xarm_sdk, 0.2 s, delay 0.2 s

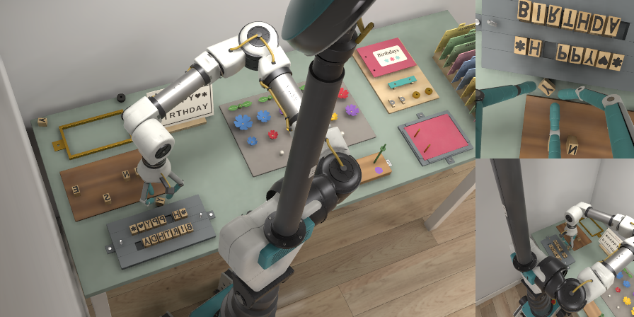R 376 77 43, 0 0 -100, 58 82 0, 30, tips 0 -38 200, 11 6 200, -11 7 200. Base. Camera -262 499 1572, 34 -39 -86, -61 -79 11
arm.set_servo_cartesian([376.1, 76.7, 43.2, 179.9, 0.1, 144.9])
arm.set_gripper_position(144)
arm.move_thumb(0.0, -38.0, 199.6)
arm.move_index(10.8, 6.1, 199.5)
arm.move_middle(-11.4, 6.7, 199.9)
base.move(0.0, 0.0, 0.0)

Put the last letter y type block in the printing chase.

arm.set_servo_cartesian([375.4, 76.6, 22.9, 180.2, -0.1, 144.9])
arm.set_gripper_position(145)
arm.move_thumb(0.0, -38.8, 199.7)
arm.move_index(10.7, 5.5, 199.0)
arm.move_middle(-10.9, 6.3, 199.8)
base.move(-0.1, 0.0, 0.0)
